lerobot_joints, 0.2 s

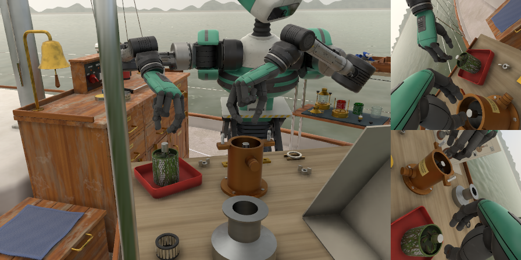R joints 100 72 -79 98 96 -59 -32, 575 -316 1035, 27 -15 -95, 61 79 5, 32, tips 15 23 124, 24 70 125, 6 71 125, -10 41 63, -22 39 56. L joints 92 7 -60 68 83 -73 -39, 583 -114 1059, 26 -5 -96, -1 100 -6, 21, tips 15 -28 124, 23 -63 125, 7 -65 125, -10 -41 59, -22 -41 53. Torso joints 225. Base. Camera 1340 -216 1309, -94 -3 -35, -3 100 -1
{"right_j1.pos": 99.9, "right_j2.pos": 72.3, "right_j3.pos": -79.0, "right_j4.pos": 98.0, "right_j5.pos": 96.4, "right_j6.pos": -59.3, "right_j7.pos": -32.5, "right_grip.pos": 33, "right_thumb_x.pos": 14.6, "right_thumb_y.pos": 23.4, "right_thumb_z.pos": 124.1, "right_index_x.pos": 24.1, "right_index_y.pos": 69.5, "right_index_z.pos": 125.1, "right_middle_x.pos": 6.3, "right_middle_y.pos": 71.1, "right_middle_z.pos": 124.9, "right_ring_x.pos": -10.2, "right_ring_y.pos": 40.6, "right_ring_z.pos": 62.9, "right_little_x.pos": -21.8, "right_little_y.pos": 38.8, "right_little_z.pos": 56.5, "left_j1.pos": 91.6, "left_j2.pos": 7.4, "left_j3.pos": -59.9, "left_j4.pos": 67.8, "left_j5.pos": 83.2, "left_j6.pos": -72.6, "left_j7.pos": -39.0, "left_grip.pos": 21, "left_thumb_x.pos": 15.0, "left_thumb_y.pos": -28.1, "left_thumb_z.pos": 124.2, "left_index_x.pos": 23.4, "left_index_y.pos": -62.8, "left_index_z.pos": 125.2, "left_middle_x.pos": 6.8, "left_middle_y.pos": -64.6, "left_middle_z.pos": 125.2, "left_ring_x.pos": -9.8, "left_ring_y.pos": -41.4, "left_ring_z.pos": 58.9, "left_little_x.pos": -21.9, "left_little_y.pos": -40.7, "left_little_z.pos": 53.2, "t1.pos": 225.3, "forward.pos": 0.0, "left.pos": 0.0, "turn_left.pos": 0.0}

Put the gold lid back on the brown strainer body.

{"right_j1.pos": 100.3, "right_j2.pos": 72.0, "right_j3.pos": -78.9, "right_j4.pos": 97.7, "right_j5.pos": 96.5, "right_j6.pos": -59.9, "right_j7.pos": -32.4, "right_grip.pos": 33, "right_thumb_x.pos": 14.8, "right_thumb_y.pos": 23.0, "right_thumb_z.pos": 124.2, "right_index_x.pos": 24.0, "right_index_y.pos": 69.8, "right_index_z.pos": 125.1, "right_middle_x.pos": 6.3, "right_middle_y.pos": 70.8, "right_middle_z.pos": 124.9, "right_ring_x.pos": -10.3, "right_ring_y.pos": 40.6, "right_ring_z.pos": 64.8, "right_little_x.pos": -20.8, "right_little_y.pos": 38.8, "right_little_z.pos": 58.4, "left_j1.pos": 87.3, "left_j2.pos": 14.7, "left_j3.pos": -60.7, "left_j4.pos": 84.0, "left_j5.pos": 80.2, "left_j6.pos": -71.7, "left_j7.pos": -31.1, "left_grip.pos": 21, "left_thumb_x.pos": 15.2, "left_thumb_y.pos": -28.5, "left_thumb_z.pos": 124.2, "left_index_x.pos": 23.4, "left_index_y.pos": -63.4, "left_index_z.pos": 125.1, "left_middle_x.pos": 6.9, "left_middle_y.pos": -64.1, "left_middle_z.pos": 125.4, "left_ring_x.pos": -9.8, "left_ring_y.pos": -40.6, "left_ring_z.pos": 64.0, "left_little_x.pos": -20.9, "left_little_y.pos": -39.2, "left_little_z.pos": 56.4, "t1.pos": 225.6, "forward.pos": -0.1, "left.pos": 0.0, "turn_left.pos": 0.0}
